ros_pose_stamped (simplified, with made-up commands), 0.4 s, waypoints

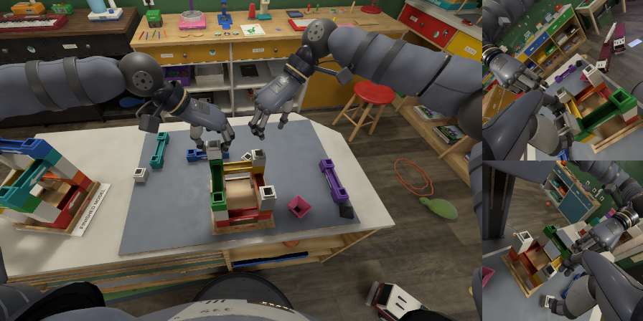R 512 -48 239, 0 0 -100, -55 83 1, 51, tips 15 14 125, 24 80 125, 6 80 126, -9 41 66, -22 39 59. L 451 97 226, 1 -1 -100, -18 98 -1, 30, tips 15 -23 124, 24 -68 125, 7 -69 125, -10 -42 56, -22 -42 51. Base. Head 4 53. Camera 125 5 610, 60 4 -80, 7 -100 0
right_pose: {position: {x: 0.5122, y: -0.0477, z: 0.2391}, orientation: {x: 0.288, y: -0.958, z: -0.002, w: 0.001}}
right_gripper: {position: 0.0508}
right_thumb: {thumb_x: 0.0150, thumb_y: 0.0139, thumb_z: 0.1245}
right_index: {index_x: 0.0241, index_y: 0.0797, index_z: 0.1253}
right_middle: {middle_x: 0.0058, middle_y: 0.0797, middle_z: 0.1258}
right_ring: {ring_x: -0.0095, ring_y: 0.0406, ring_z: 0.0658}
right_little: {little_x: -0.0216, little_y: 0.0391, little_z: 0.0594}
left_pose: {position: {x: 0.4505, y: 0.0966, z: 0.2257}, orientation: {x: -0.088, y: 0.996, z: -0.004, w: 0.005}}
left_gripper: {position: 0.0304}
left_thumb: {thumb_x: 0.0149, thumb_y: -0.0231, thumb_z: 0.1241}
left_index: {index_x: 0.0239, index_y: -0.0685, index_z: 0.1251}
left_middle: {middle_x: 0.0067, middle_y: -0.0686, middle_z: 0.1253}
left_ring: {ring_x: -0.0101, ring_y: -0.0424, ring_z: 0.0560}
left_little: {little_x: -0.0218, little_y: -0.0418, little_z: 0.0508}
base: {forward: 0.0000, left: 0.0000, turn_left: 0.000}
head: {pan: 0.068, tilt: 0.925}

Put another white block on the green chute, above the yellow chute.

right_pose: {position: {x: 0.5627, y: -0.0543, z: 0.1591}, orientation: {x: 0.390, y: -0.921, z: -0.002, w: 0.002}}
right_gripper: {position: 0.0512}
right_thumb: {thumb_x: 0.0151, thumb_y: 0.0141, thumb_z: 0.1245}
right_index: {index_x: 0.0240, index_y: 0.0799, index_z: 0.1260}
right_middle: {middle_x: 0.0058, middle_y: 0.0807, middle_z: 0.1257}
right_ring: {ring_x: -0.0095, ring_y: 0.0406, ring_z: 0.0659}
right_little: {little_x: -0.0214, little_y: 0.0391, little_z: 0.0588}
left_pose: {position: {x: 0.4502, y: 0.0961, z: 0.2247}, orientation: {x: -0.093, y: 0.996, z: -0.006, w: 0.003}}
left_gripper: {position: 0.0160}
left_thumb: {thumb_x: 0.0168, thumb_y: -0.0463, thumb_z: 0.1176}
left_index: {index_x: 0.0225, index_y: -0.0573, index_z: 0.1221}
left_middle: {middle_x: 0.0057, middle_y: -0.0573, middle_z: 0.1213}
left_ring: {ring_x: -0.0097, ring_y: -0.0412, ring_z: 0.0569}
left_little: {little_x: -0.0214, little_y: -0.0418, little_z: 0.0507}
head: {pan: 0.065, tilt: 0.925}
